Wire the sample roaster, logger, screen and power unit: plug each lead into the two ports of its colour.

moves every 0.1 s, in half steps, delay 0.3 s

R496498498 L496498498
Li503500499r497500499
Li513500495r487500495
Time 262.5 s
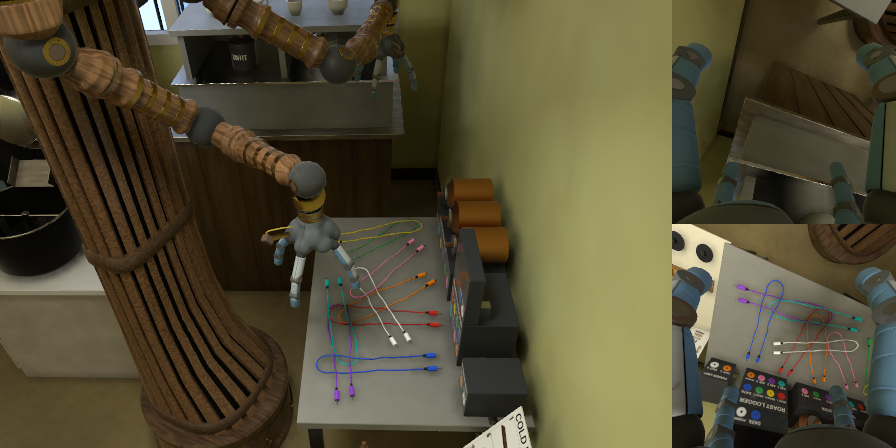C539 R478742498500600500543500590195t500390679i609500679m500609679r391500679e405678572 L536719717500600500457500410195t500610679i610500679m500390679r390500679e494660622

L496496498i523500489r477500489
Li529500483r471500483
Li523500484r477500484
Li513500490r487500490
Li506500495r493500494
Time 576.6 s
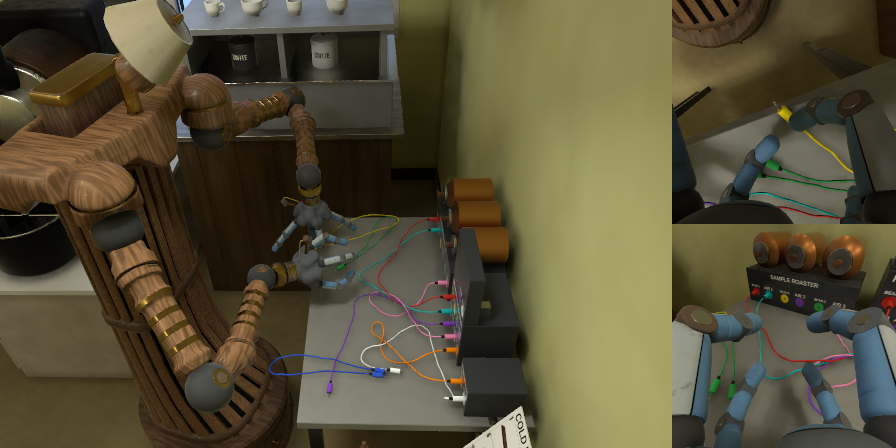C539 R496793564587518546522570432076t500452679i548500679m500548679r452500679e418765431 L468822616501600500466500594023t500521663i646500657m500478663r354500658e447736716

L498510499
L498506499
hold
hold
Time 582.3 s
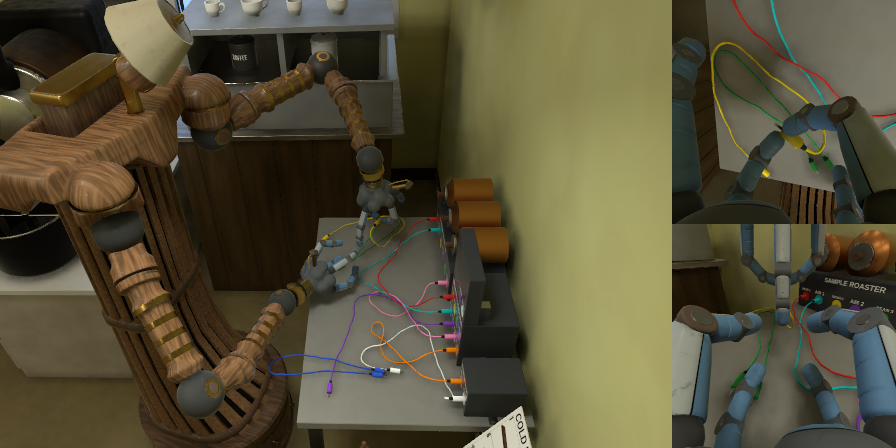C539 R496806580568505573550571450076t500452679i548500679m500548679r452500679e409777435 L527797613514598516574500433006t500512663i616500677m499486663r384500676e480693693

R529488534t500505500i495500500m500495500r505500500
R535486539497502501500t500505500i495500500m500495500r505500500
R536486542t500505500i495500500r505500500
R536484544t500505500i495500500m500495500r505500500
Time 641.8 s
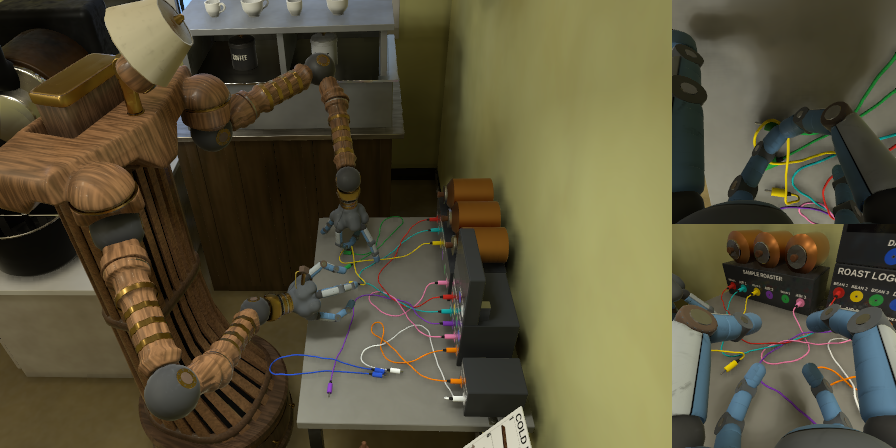C539 R495793533587518546522570432076t500452679i548500679m500548679r452500679e408737410 L500823612499600499563501578000t500507665i624500674m500493667r384500677e477695697

hold
Lt500477474i507500496m500536459r497500499
Lt500494487i509500494m500515480r486500492
Lt500516495i516500489m500485496r476500486
Lt500523499m500473500r481500488
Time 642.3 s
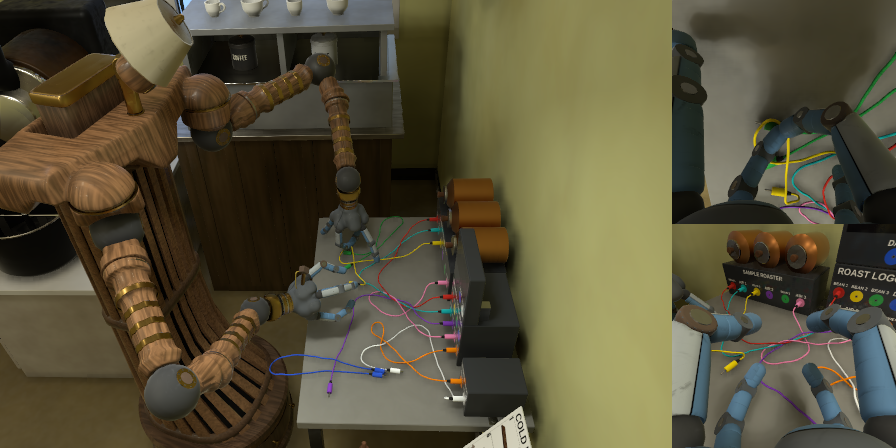C539 R495793533587518546522570432076t500452679i548500679m500548679r452500679e408737410 L499823612500600499563501578000t500507665i624500674m500493667r384500677e477696697

Lt500526502m499471501r484500489
Lt500514502m500483501r492500493
Lt500504500i505500496m500496499r490500491
Lt500498500i505500496r495500496
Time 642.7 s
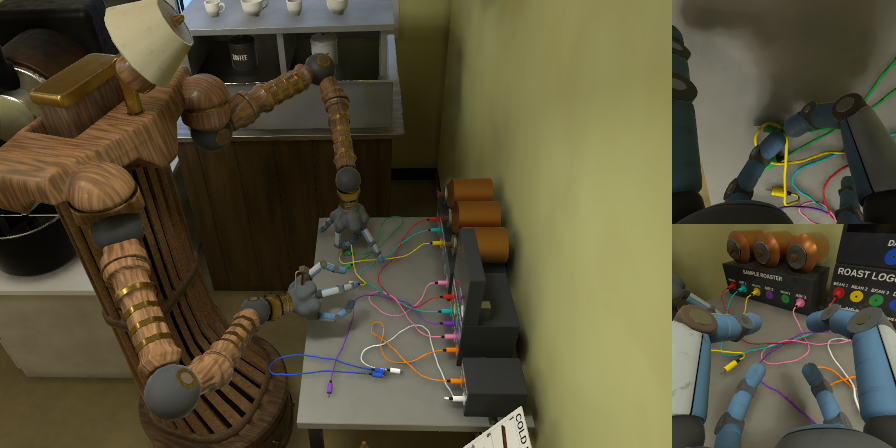C539 R495793533587518546522570432076t500452679i548500679m500548679r452500679e408737410 L499823612500600499563501578017t500520661i635500667m500483662r362500665e477696697

L498486499i505500496r496500496
L498466499i505500495
L497454501r498500498
L497452501i504500496
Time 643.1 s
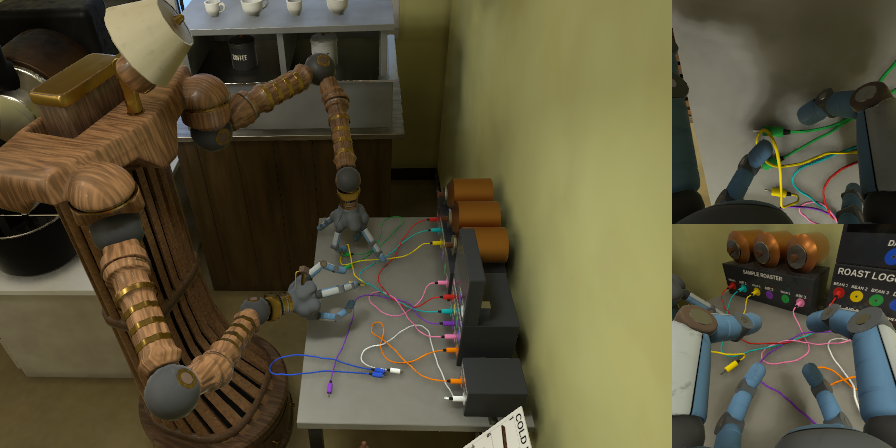C539 R495793533587518546522570432076t500452679i548500679m500548679r452500679e408737410 L499823612500600499563501578046t500533663i641500662m500468663r357500660e477696697

L498462499i503500497
L498480499i503500497
L498496499
Li503500497
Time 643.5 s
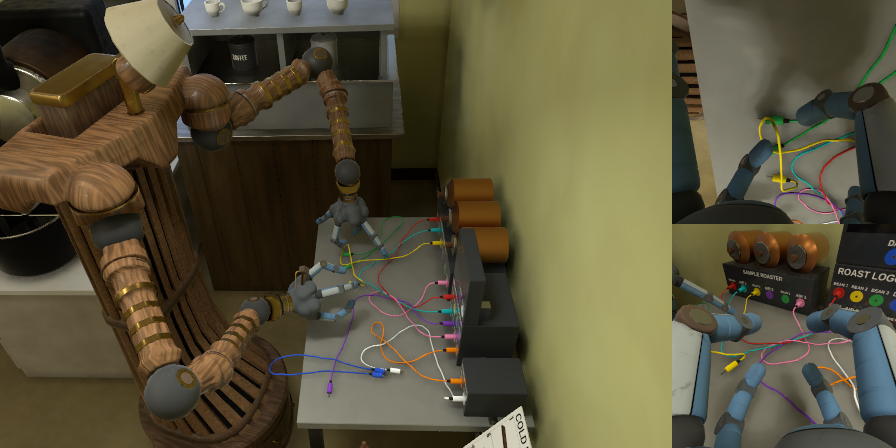C539 R495793533587517546522570432076t500452679i548500679m500548679r452500679e408737410 L499814612500600500563501578044t500532663i641500662m500468663r354500657e475689698

Li506500495
R499496493500502500500 L497496492500498500500t500495500m500505500
R502492481500506500500 L498494480500492500500m500511500
R507486459500510500500 L501490457501480498500t500495500e532504466
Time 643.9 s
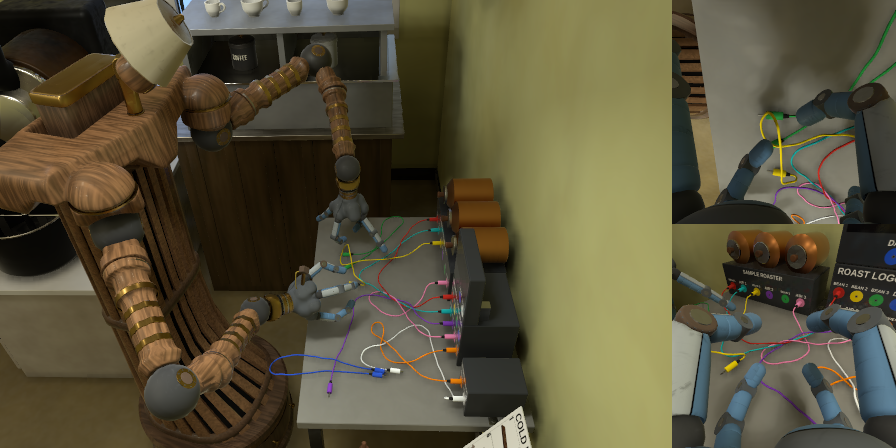C539 R495793533587518546522570432076t500452679i548500679m500548679r452500679e408737410 L500812612500600499563501578044t500532663i640500663m500468663r354500657e474688698

R513480434500516500500 L506484431501464498500t500495500m500505500e547508446
R519474415501522498500 L508478412500452500500t500496500m500502500e554514436
R521472407501524498500 L506478405500442500500t500499500e555518428
R521468407500524500500 L507478403500436500500t500499499i499500500m500505498r502500502e554516425
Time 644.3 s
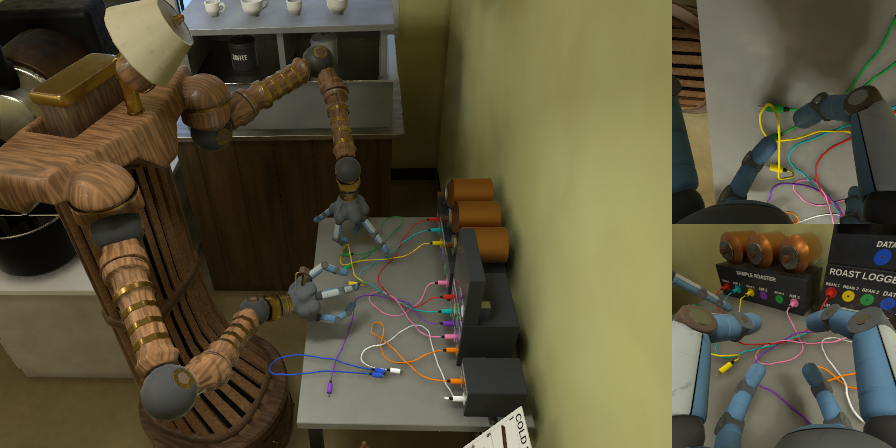C539 R497792529589518542519570431076t500452679i548500679m500548679r452500679e406735409 L500811607500600499557500582031t500527663i646500658m500476663r354500657e478688695

R519468406500524500500 L505480402500436500500t500498500i500500499m500501500r501500500e552518420
R521468407500526500500 L507494407500446500500t500497498i499500500m500504497r502500502e548524418
R521470407498526499500 L507516414500462500500t500494496i495500504m500508494r507500506e544534423
R523470407498526499500 L505528437498480499500t500500501i501500499m500498501r499500499
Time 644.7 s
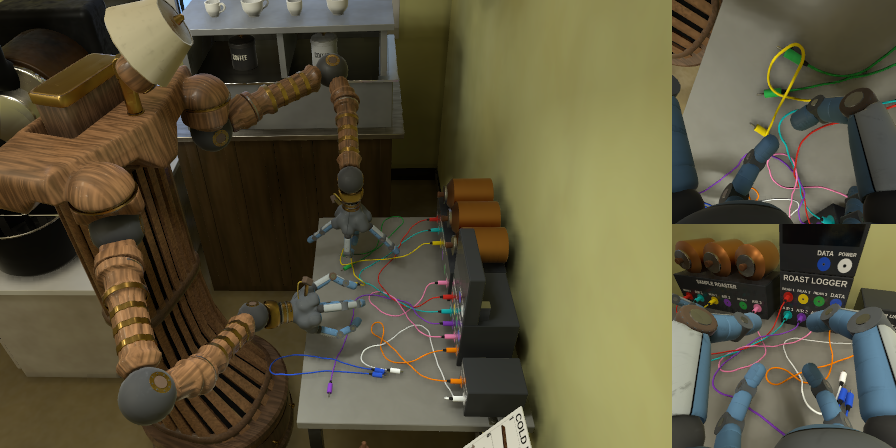C539 R502786509595518527507570429076t500452679i548500679m500548679r452500679e397729404 L502807587500600500518500598025t500524662i645500658m500479663r354500657e489691680

R523468407501524498500 L500532470499492497500i502500499
R520468408501524498500 L498524495
R522468409498526499500
R523470407498526499500
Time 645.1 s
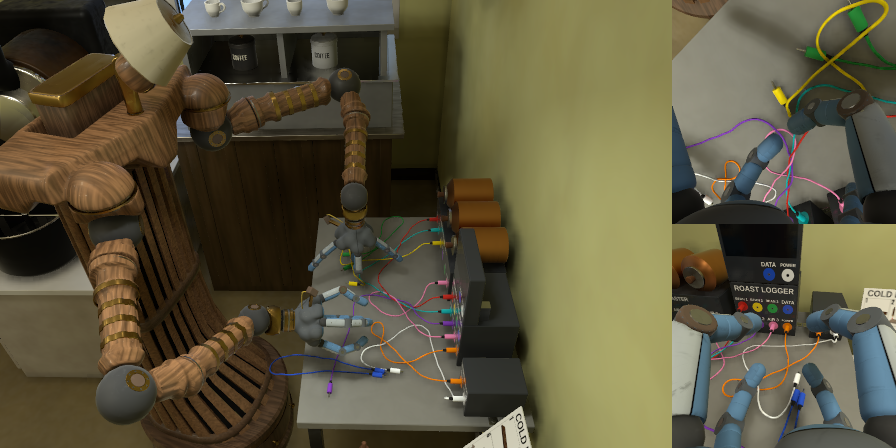C539 R507780487598518509494570428076t500452679i548500679m500548679r452500679e391722400 L504809569499600501487499599015t500519660i642500660m500484659r358500661e498697664

R523470407500526500500
R523470407500526500500
R523468407500526500500
R521468411500524500500
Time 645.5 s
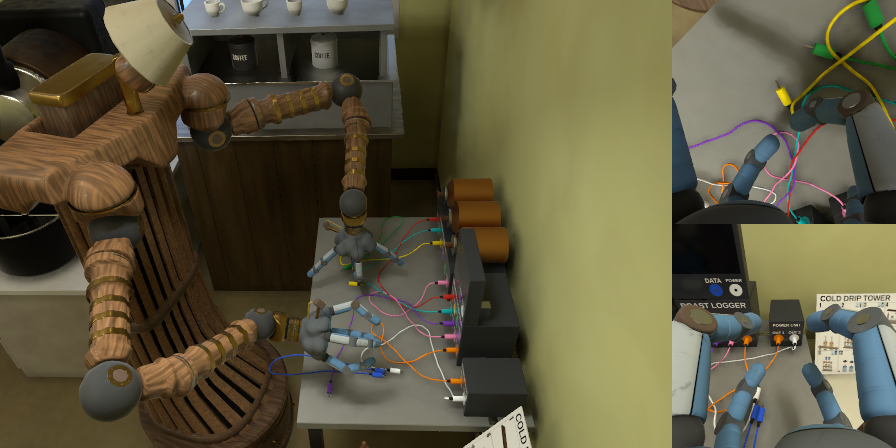C539 R513773466598517491481570431076t500452679i548500679m500548679r452500679e386716398 L504812568500600500486500599023t500521663i646500658m500479663r354500657e499699663

R521470415498524499500
R517476431498520499500
R511484455500514500500
R506488476500508500500
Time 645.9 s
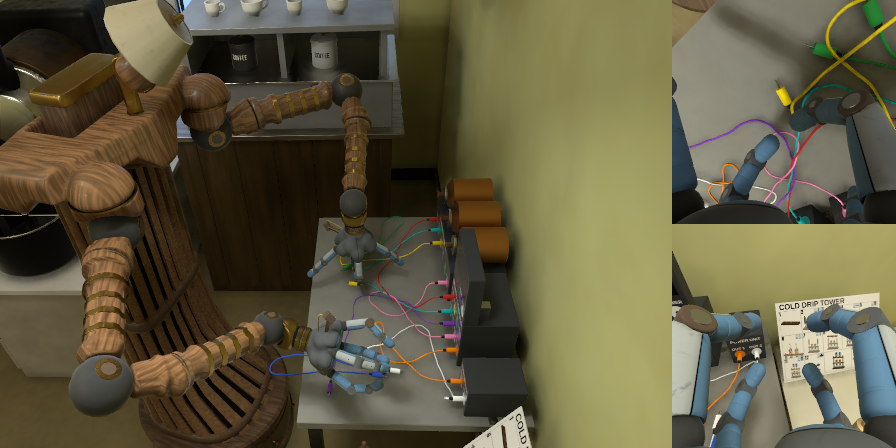C539 R518767445595518473468570436076t500452679i548500679m500548679r452500679e384710397 L504812568501600500487500599023t500521663i646500658m500479663r354500657e499699663

R501494494
hold
hold
hold
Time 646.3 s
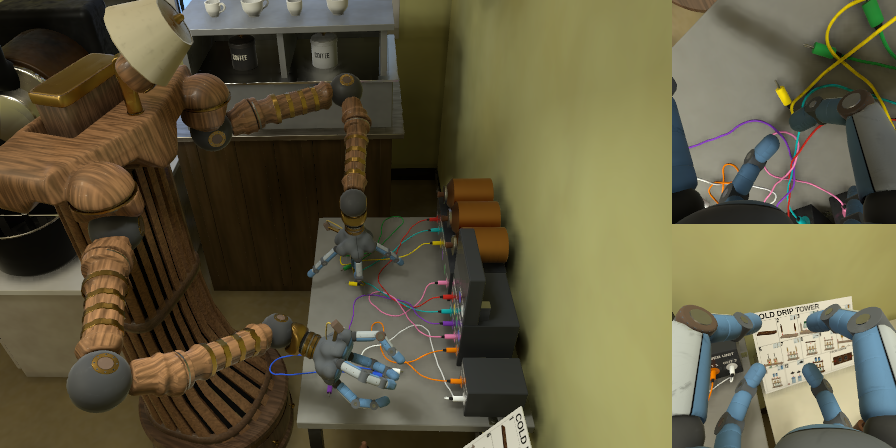C539 R521763433591518463462570439076t500452679i548500679m500548679r452500679e384707398 L504812568501600500487500599023t500521663i646500658m500479663r354500657e499699663

hold
hold
L498500504
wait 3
L492506503500502500500
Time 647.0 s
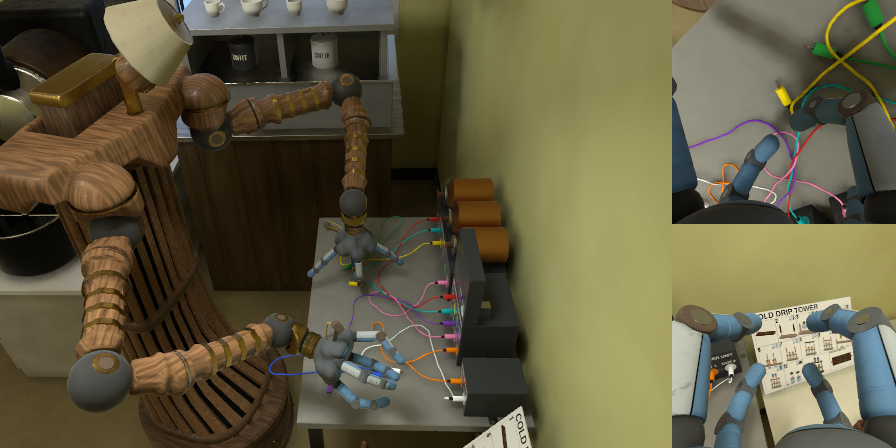C539 R521763433591518462461570439076t500452679i548500679m500548679r452500679e385707398 L504812568501600500487500599023t500521663i646500658m500479663r354500657e499699663

L486514507
L478530510499504502500
L473542512499506502500e501526503
L477546512500506500500e503526499
L486540507500504500500e503528493
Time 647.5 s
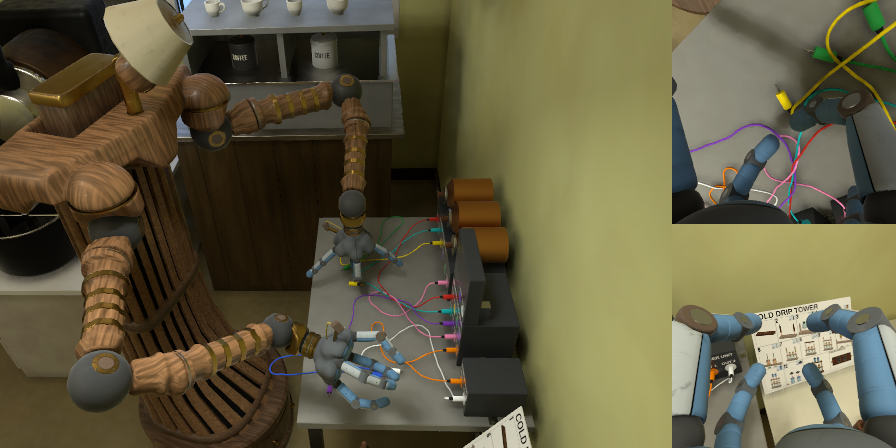C539 R521763433591518462461570439076t500452679i548500679m500548679r452500679e385707398 L503814569500600500487500599023t500521663i646500658m500479663r354500657e499700663

L492534503e503528493
L495526502e503520493
L498518504e501516498
R497498501 L498514504e502512496
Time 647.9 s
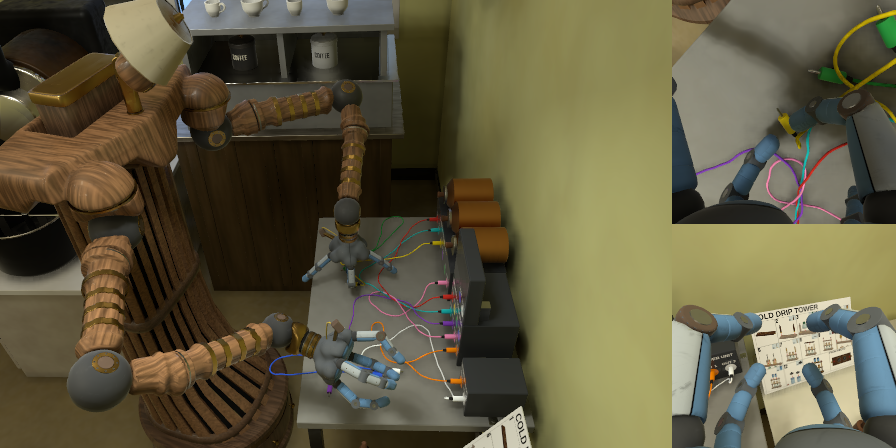C539 R521763433591518462462570439076t500452679i548500679m500548679r452500679e385707398 L498823570500600500491500600023t500521663i646500658m500479663r354500657e499706664

L499508502e502508496
L498504499
L497502501
hold
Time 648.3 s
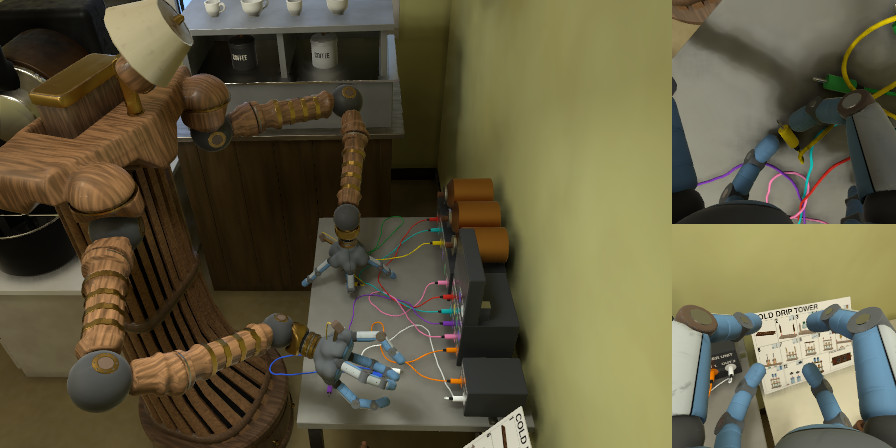C539 R521763433591518462461570439076t500452679i548500679m500548679r452500679e384707398 L498828571499600500491500600023t500521663i646500658m500479663r354500657e499709663

hold
hold
Lt500495500m500505500
hold
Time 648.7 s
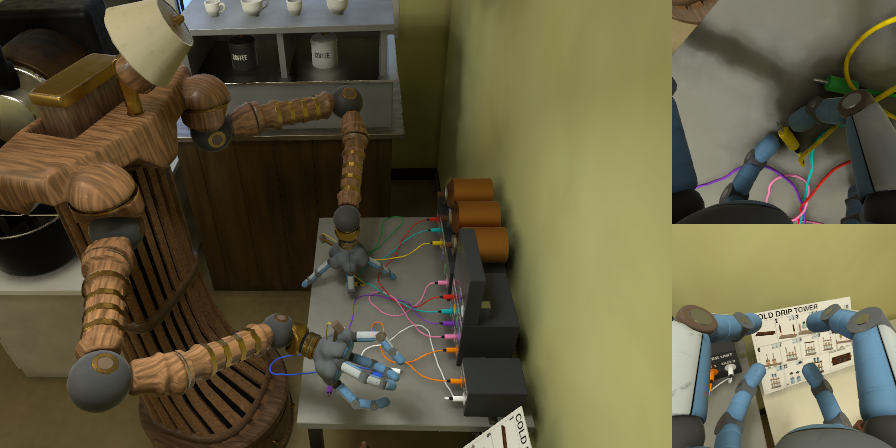C539 R521763433591518462461570439076t500452679i548500679m500548679r452500679e384707397 L498829571499600500491500600023t500521663i646500658m500479663r354500657e499710663

Lt500495500m500505500
Lt500495500m500505500
Lt500495500m500505500
Lt500495500m500505500
Lt500497497i499500501m500506495r501500501
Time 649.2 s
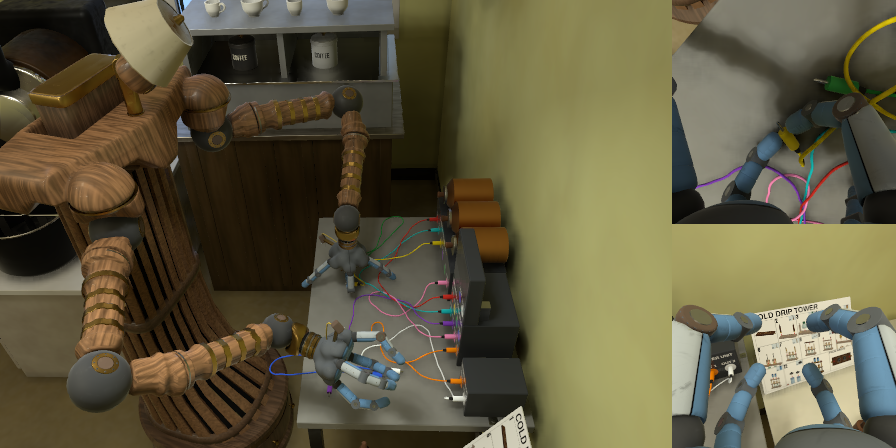C539 R521763433591518462461570439076t500452679i548500679m500548679r452500679e384707397 L498829571499600500491500600013t500516663i646500658m500484663r354500657e499710663

Lt500489490i496500504m500518484r505500504
Lt500481482i493500506m500529471r507500506
Lt500478479i491500507m500533466r508500506
Lt500477479i491500507m501533466r508500506
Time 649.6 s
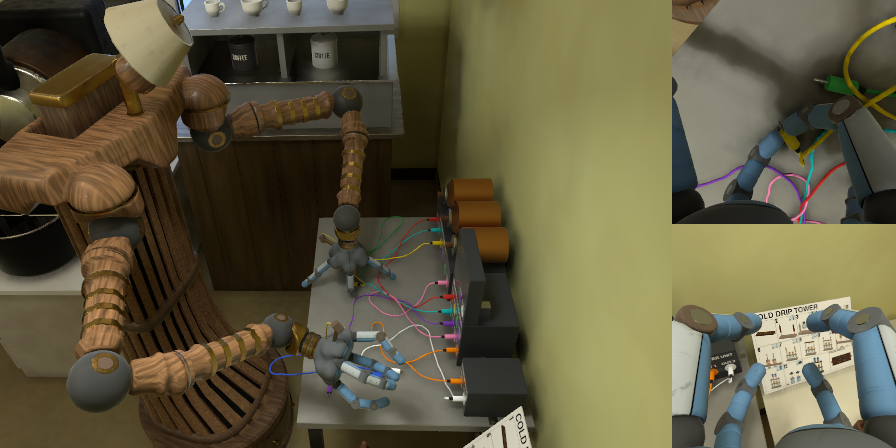C539 R521763433591518462462570439076t500452679i548500679m500548679r452500679e384707397 L498829571499600500491500600007t500513663i646500658m500486663r355500658e499710663

Lt500480482i492500505m501529472r508500506
L497496501t500483486i493500504m502525478r508500505
L499494502t500487489i495500503m502521483r508500505
L501490503501496498500t500485487i498500501m502523481r508500505
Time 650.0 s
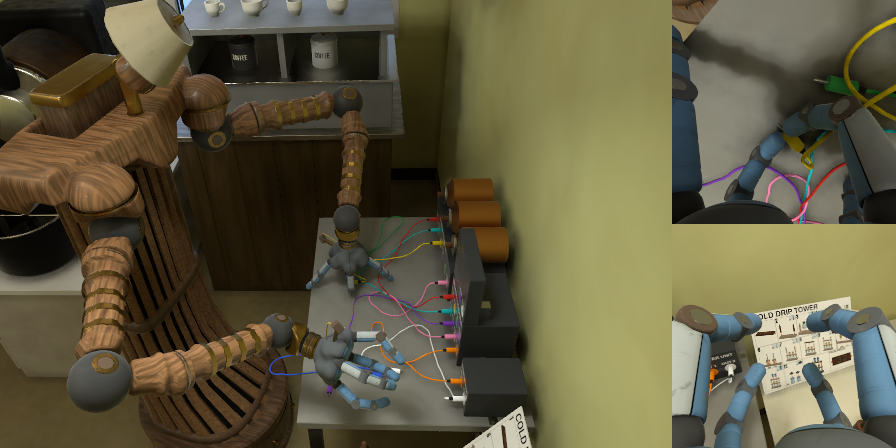C539 R521763433591518462461570439076t500452679i548500679m500548679r452500679e384707397 L498829571499600500491500600005t500512662i632500669m499487662r364500665e499710663

L501482503501494498500t500482484i501500499m502526476r508500505
L499472502498492499500t500480482i504500498m502529472r508500505
L497460501498490499500t500483485i505500497m502525477r509500504
L496446494501484498500t500486488i504500497m502521483r509500504
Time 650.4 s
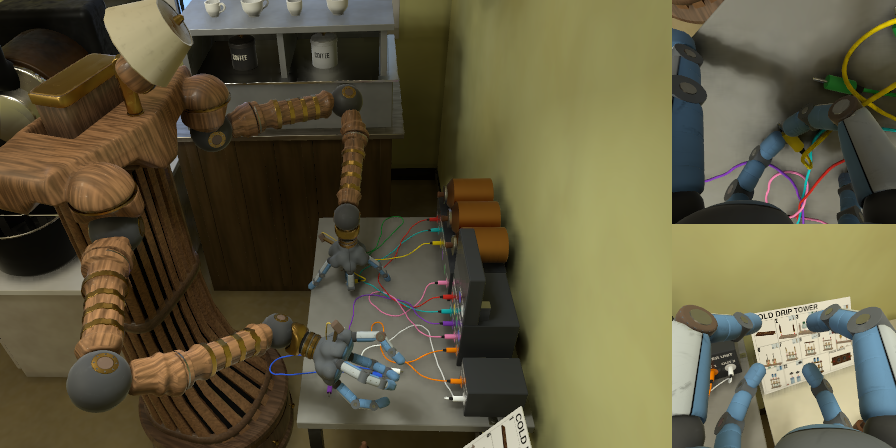C539 R521763433591518462462570439076t500452679i548500679m500548679r452500679e384707397 L498827571499600500490500599005t500512663i623500674m499487662r373500671e499709663

L495432482500480500500t500487489i503500498m502519484r509500504e503462488
L491436459500476500500i504500498r504500502e511470470
L487452434500474500500t500485487m502523481r501500501e521486441
L482472416500474500500t500482484i505500497m502526476e527506422
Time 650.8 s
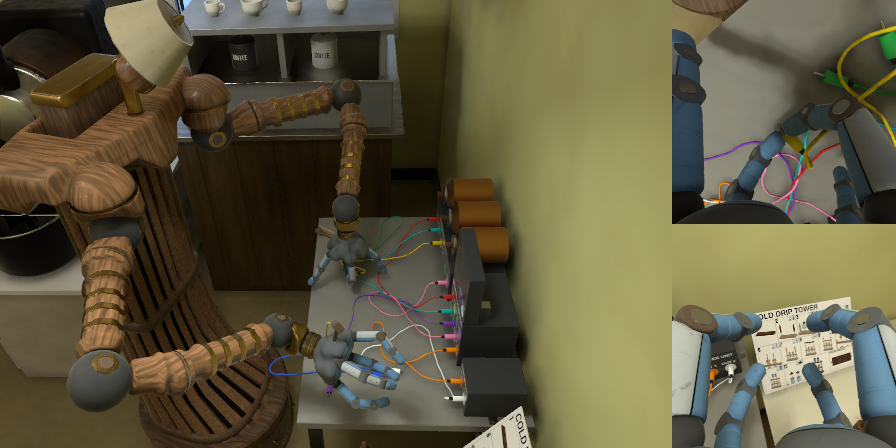C539 R521763433591518462462570439076t500452679i548500679m500548679r452500679e384707397 L497818570500600500480500598005t500512663i623500675m499487662r383500676e498705665

L483486408500474500500t500480481m502529472r499500500e527514407
L481494407500474500500t499478479m502532468e524516404
L481494409500474500500t499476476m502534464e519520406
L481494409498474499500e514520408
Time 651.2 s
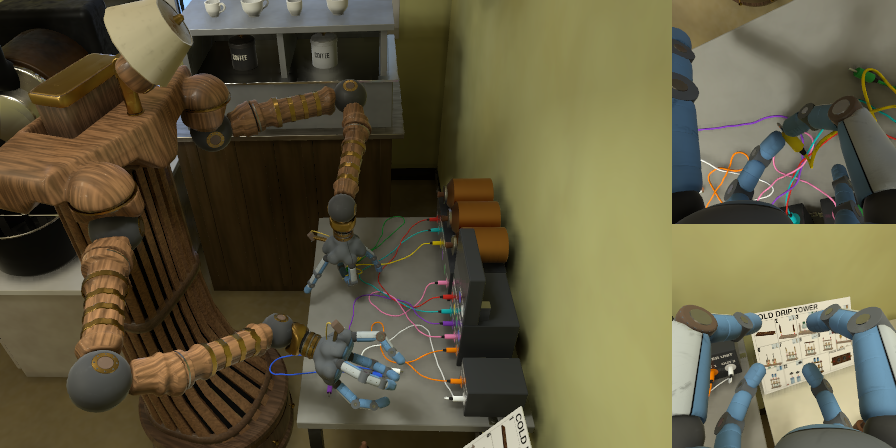C539 R521763433591518462461570439076t500452679i548500679m500548679r452500679e385707398 L495808554500600500461500592005t500512663i628500672m499487662r385500677e502701654

L481494409498474499500e510516411
L481494409498474499500e506516407
L481496409498474499500e501518407
Re504504500 L482496410498474499500e497518411
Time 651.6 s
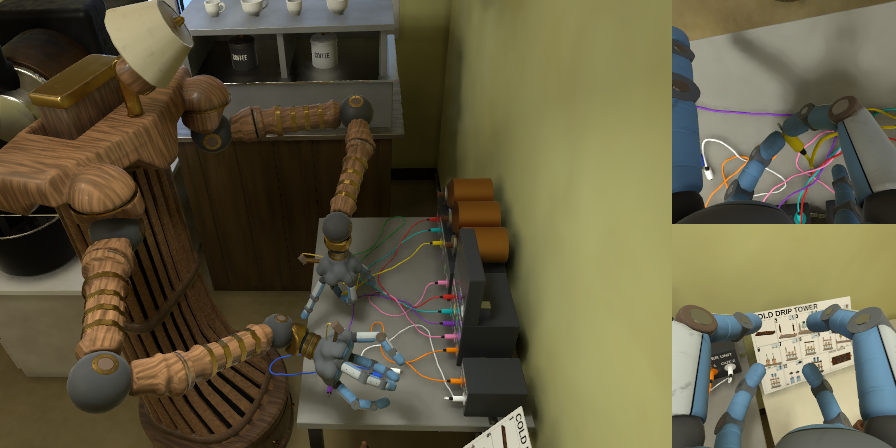C539 R521763432591518462461570439076t500452679i548500679m500548679r452500679e384707397 L491808534500600500443500582005t500512663i629500671m499487662r385500677e507704634

L482492410498474499500e494516413
L482494411498474499500e490512413
L482496416498476499500e485512413
L486492431498480499500
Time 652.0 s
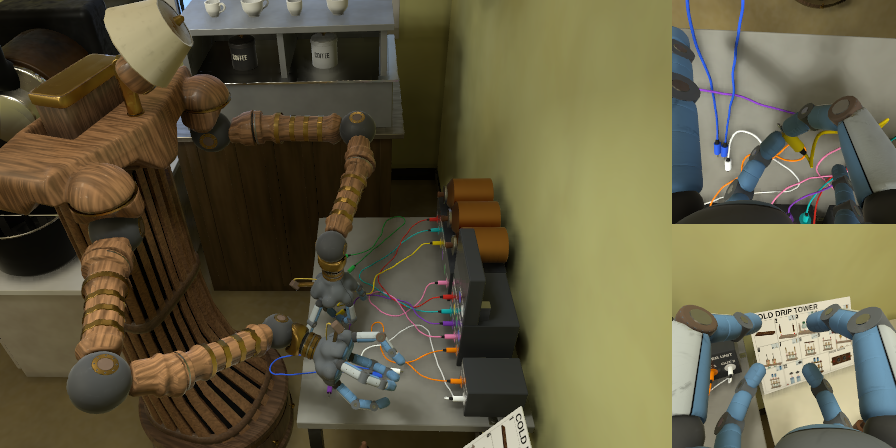C539 R521763432591518462461570439076t500452679i548500679m500548679r452500679e384707397 L488807513500600500427500569005t500512663i629500671m499487662r385500677e507707614

L489494454498486499500
L494496478498492499500
L496498494t499477478m503533467
Lt499480481i498500501m503529472r504500501
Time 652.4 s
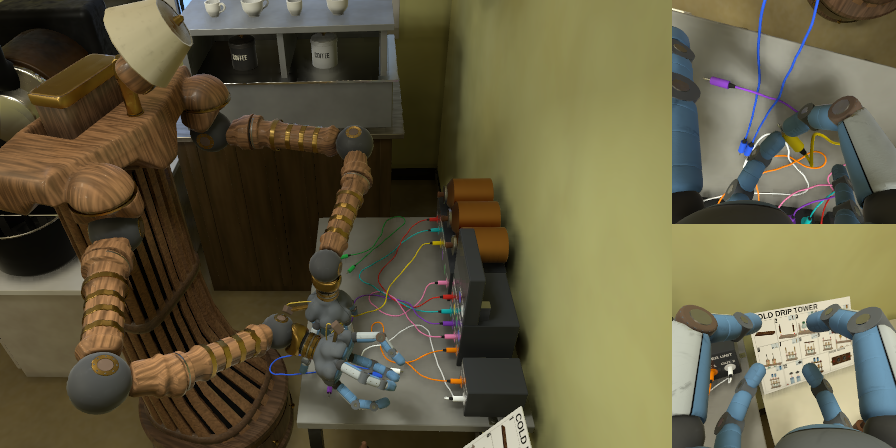C539 R521763432591518462461570439076t500452679i548500679m500548679r452500679e385707398 L485806496500600501417499555005t500512663i629500671m499487662r385500677e505709596

L498498504498500499500t500483485i496500503m504525478r507500503
Lt499487488m504520483
L499498502t499488490i499500501m504517486r502500501
Lt499488490i502500499r497500499
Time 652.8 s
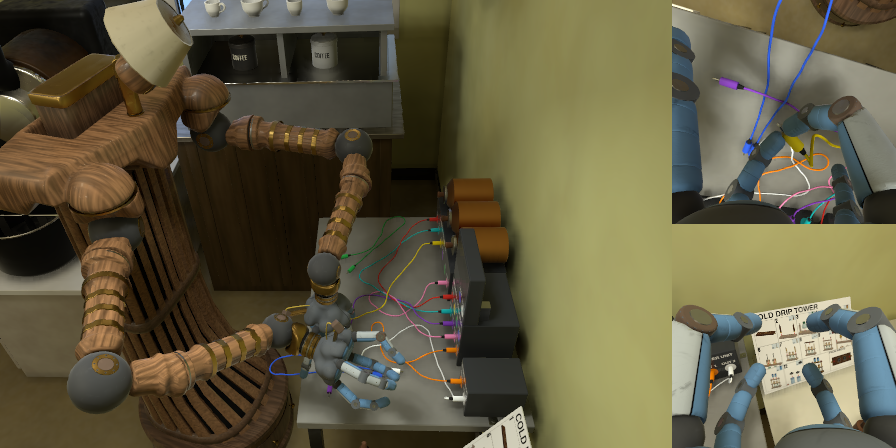C539 R521763433591518463462570439076t500452679i548500679m500548679r452500679e385707398 L484806494500600500416500554005t500512663i627500672m499487662r387500678e504709593

Lt500492495i504500497m498513490r495500498
Lt500495497i504500497m497510493r494500497
Lt500498499i505500496m497507496r492500496
Lt500500499i509500494m497503498r490500495
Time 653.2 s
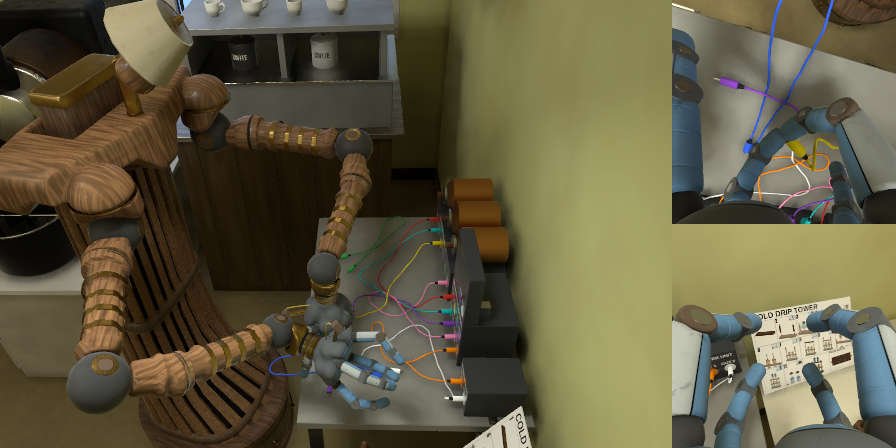C539 R521763432591518462461570439076t500452679i548500679m500548679r452500679e385707398 L484806493500600500416500554000t500508659i626500673m503492659r389500679e504709593

Lt500499499i511500493m498504497r489500495
Lt500497498i511500493m499506496r491500495
Lt500496498r494500497
Lt500495497m501507495
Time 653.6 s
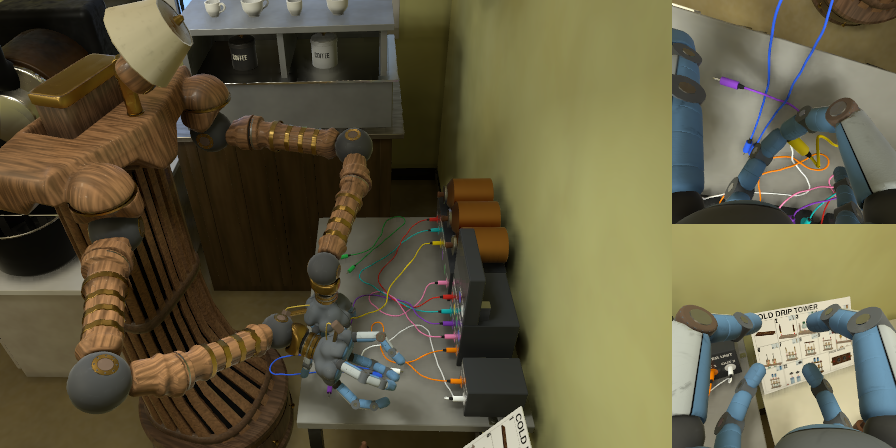C539 R521763432591518462461570439076t500452679i548500679m500548679r452500679e385707397 L484806493500600500416500554000t500509660i627500673m501492660r380500675e504709593

L495498507500504500500m501508494r499500500
L488496512500514500500t500494496i501500499m501509493r501500501
L478492521497530501500m501510492r502500501
L466490529497548501500t500493495i501500499m501511491e507492520
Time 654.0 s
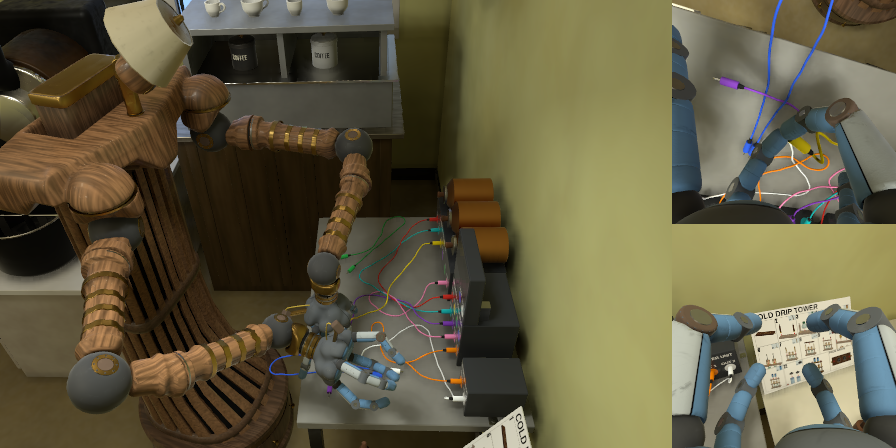C539 R521763432591518463462570439076t500452679i548500679m500548679r452500679e385707397 L484806494500600500416500554000t500508661i634500668m500492661r372500671e504709593

L463488534497560503500m502512490e506492522
L464488537498568504500t500492494i504500497m502513489e504494521
L471490537500570504500m502514489r499500499e505498524
L480490537500570504500t500492493i506500496m502515488r498500499e505500528
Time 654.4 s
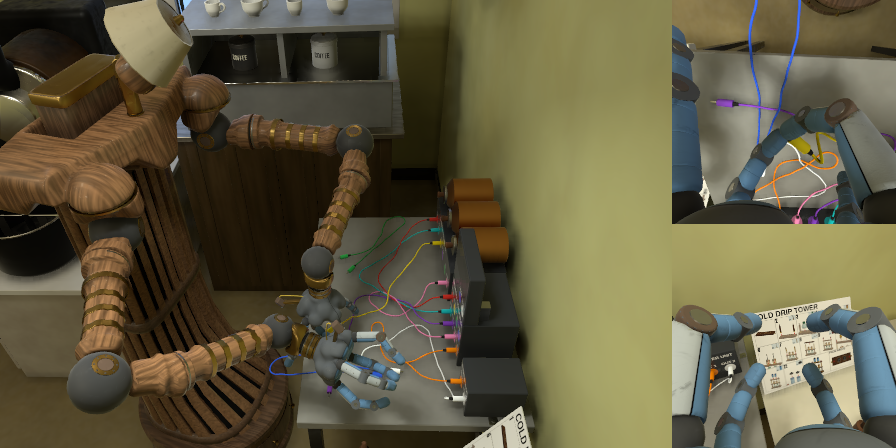C539 R521763433591518463462570439076t500452679i548500679m500548679r452500679e385707397 L479804498500600498434501575000t500508661i631500670m500492661r374500672e505708596

L486490538500570504500t500491493r497500498e505500528
L490490537500570504500t500491492m502516486e504500526
L497488538500570504500t500490492i502500498e503496523
L503492538502570505500t499490491m502517485e503498523
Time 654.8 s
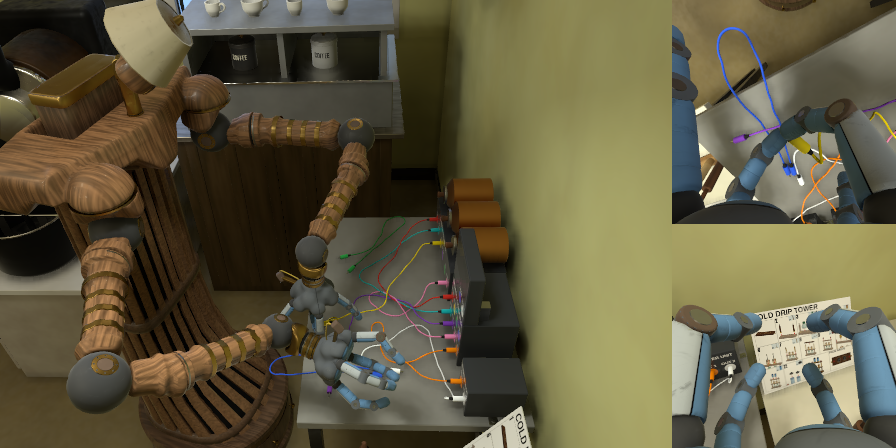C539 R521764432591518463461570439076t500452679i548500679m500548679r452500679e385707398 L473802506496600499481501598000t500508661i633500668m501492661r372500671e506706603

L508492536502570505500t499489491i499500500m502518484e502498520
L510492533503570503500t499489490i496500502e502496516
L510490533504570502500t499488490i494500504m502519483r501500500e502494512
L510490533506570502500t499488490i494500504m502520482r501500501e501494507
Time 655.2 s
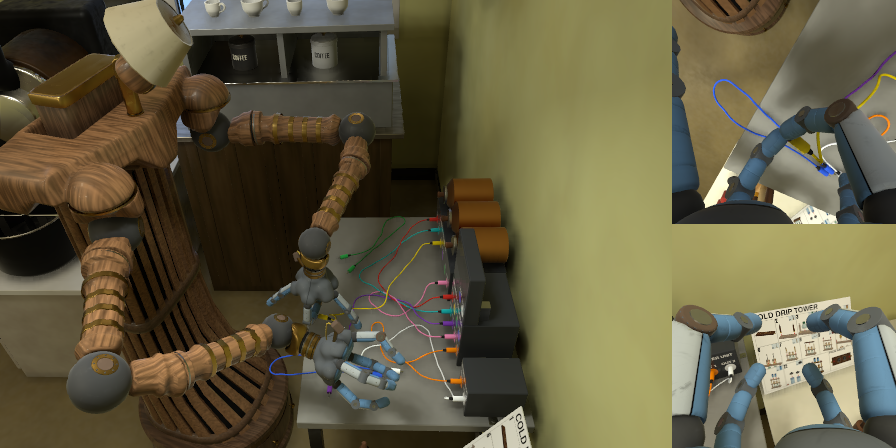C539 R521763433591518463462570439076t500452679i548500679m500548679r452500679e384707397 L473801514492600502534501594000t500508661i636500666m501492661r371500670e507705609

R496500509500498500500 L509494534506570502500e500494504
R493506521501494498500 L512494533506568502500t499487488i497500502m502521480r501500501e500492504
R488514543501488498500 L514494534504568502500e499490506
R481524570499480497500 L515494535504570502500t499486488i498500501m502522479r502500501e500486511
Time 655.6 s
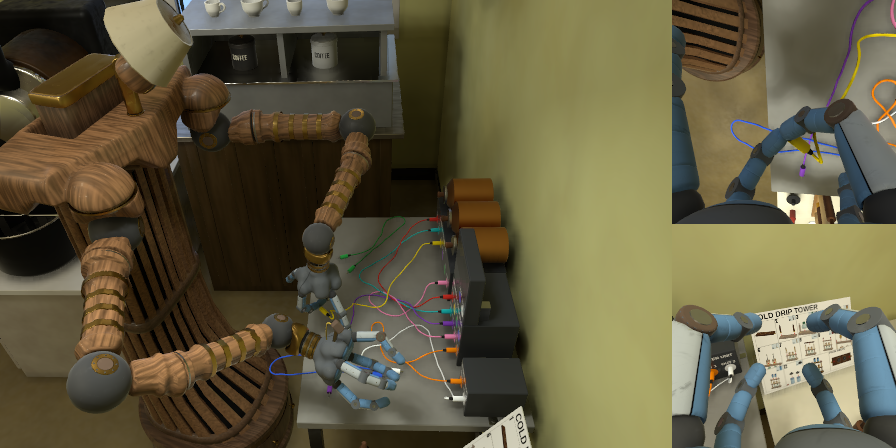C539 R521763433591518463462570439076t500452679i548500679m500548679r452500679e384707397 L476799521493599509578500563000t500507661i630500670m501492661r371500670e507704612

R476530590499474497500 L515494535504570500500t499486487i498500501m503523478r502500501
R473534597500472496500 L518494534505570498500
R473536597500470496500 L520496535505570498500t499485486i498500501m503524476r502500501e500484515
R474538600501470498500 L523496538505570498500e499480522
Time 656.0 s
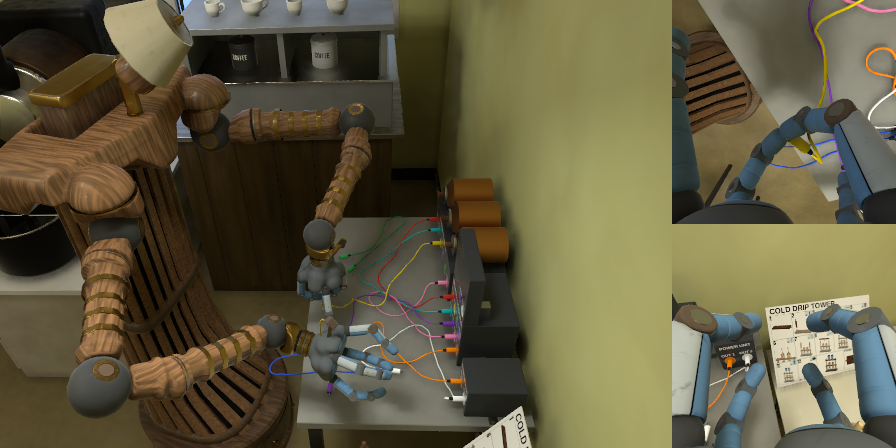C539 R518768444595516473470570436076t500452679i548500679m500548679r452500679e383710397 L479798528498599514599500515000t500507661i627500671m501492661r373500671e507701615

R474536600501470498500 L528496541505570498500t499484486i498500501m503525475r502500501e499482528
R473536602502468496500 L531498544505570498500t499484485i498500501m503526474r502500501e498482534
R474536600502468496500 L539498552503558497500t499484484i498500501m503526473r502500501e496482549
R474536600499470497500 L548498560501538498500t499483484i498500501m503527472r502500501e494484565
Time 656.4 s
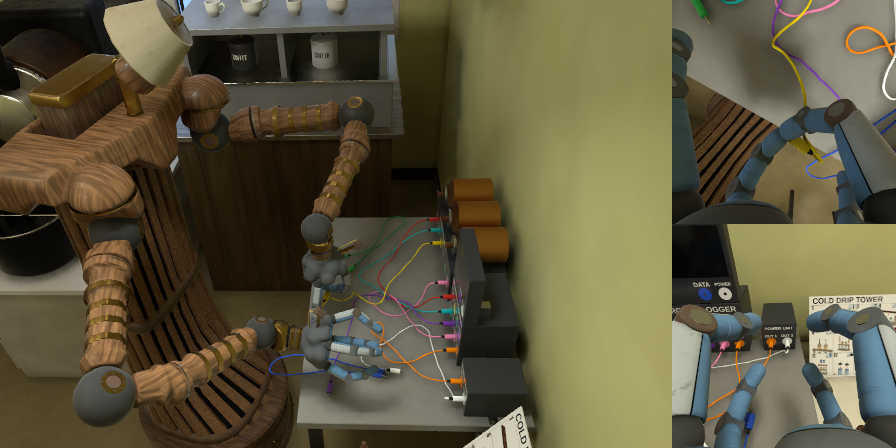C539 R512776466599514494486571431076t500452679i548500679m500548679r452500679e383719398 L484797536507598517592499462000t500507661i625500672m501492661r375500672e507697619

R474536600499470497500 L556498568501518498500t499483484i498500501r502500501e493490577
R474536600502468496500 L559498571500506500500t499483483m503528471r502500501e489490576
R474538600502468496500 L557498570t499482483i498500501m503528470r502500501e486488572
R475538598501470498500 L557498570t499482482i498500501m503529469r502500501
